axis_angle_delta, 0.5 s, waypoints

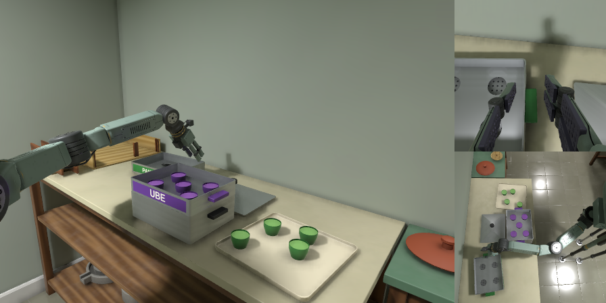R 977 355 117, 61 18 -77, 29 -96 0, 45. Base. Camera 265 -701 485, 63 73 -27, 76 -64 2

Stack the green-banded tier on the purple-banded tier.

position: 0.1 0.0 -7.6; rotation: 0.73 0.63 0.27 0.1
base: 0.0 0.0 0.0
